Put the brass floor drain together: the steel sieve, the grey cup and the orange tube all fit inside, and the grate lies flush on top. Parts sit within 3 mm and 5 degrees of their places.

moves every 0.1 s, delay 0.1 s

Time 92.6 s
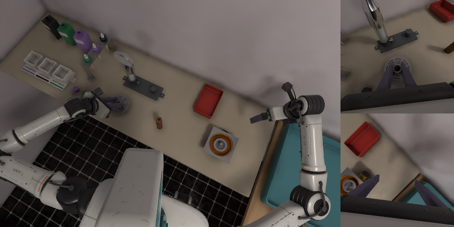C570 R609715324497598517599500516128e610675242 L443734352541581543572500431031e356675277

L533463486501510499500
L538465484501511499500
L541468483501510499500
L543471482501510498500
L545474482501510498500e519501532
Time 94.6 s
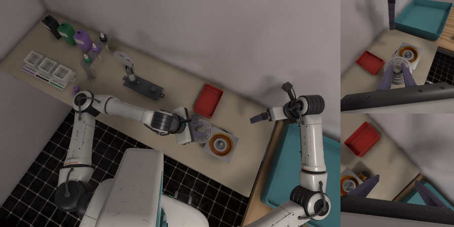C570 R609715324497598517599500516128e610674242 L539712308560579510516501401031e427678325

L544513480500507501500e541501496
L538513484500506500500
L530513487500506500500
L519513492500505500500
L510513495500503500500
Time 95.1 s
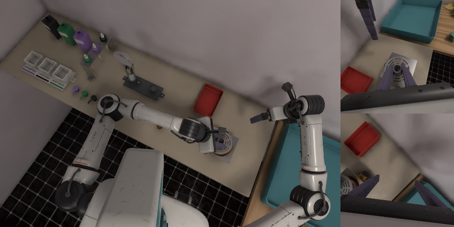C570 R609715324497598517599500516128e610675242 L560719299559581502503500400031e449679322

L504510498
L501507500
hold
L499501501
hold
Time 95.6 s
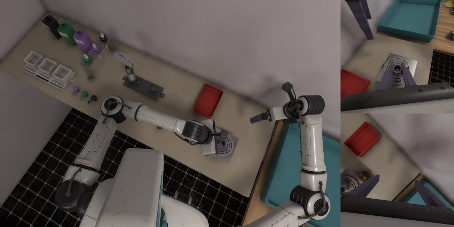C570 R609715324497598517599500516128e610675242 L561723298559581501502500400031e451682321

hold
L500499500
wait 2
L500501500
L499504500
L499505500
L499504501
L500503500
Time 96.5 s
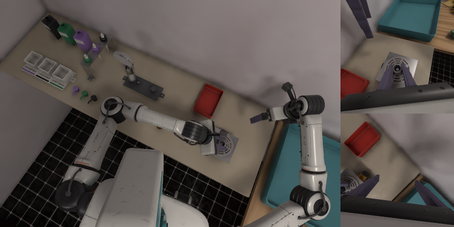C570 R609715324497598517599500516128e610675242 L561725298559580501502500400031e451683321

L500503500
hold
hold
L500500500500500500515
L500499500
hold
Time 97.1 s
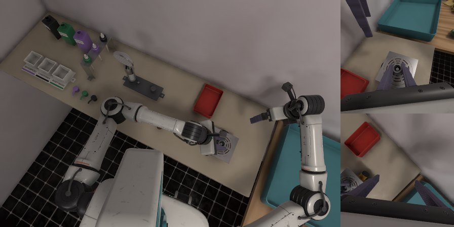C570 R609715324497598517599500516128e610675242 L561726298559580501502500400031e451684321

hold
hold
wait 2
L500493500
L499485500
L496478498
